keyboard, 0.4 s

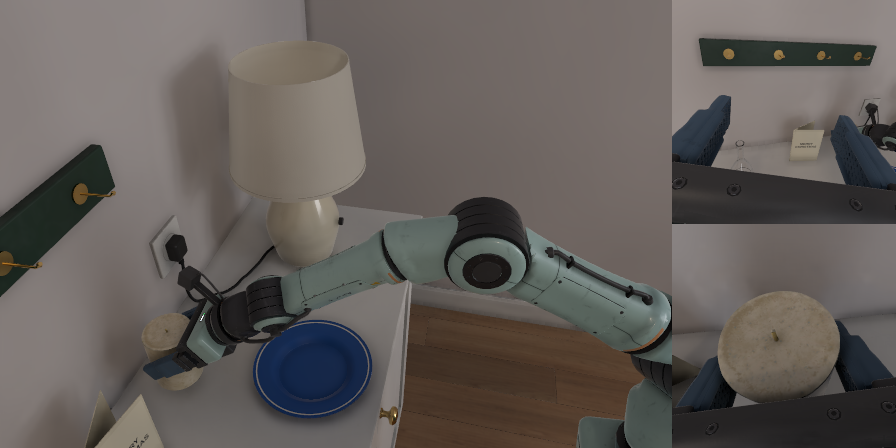R -289 663 552, -82 56 14, 17 0 99, 80. L -73 349 115, -85 7 52, 53 10 85, 94. Camera 751, -2 61 79, 100 3 0

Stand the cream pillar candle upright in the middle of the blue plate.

R> d81 r16 w6 e1 x10
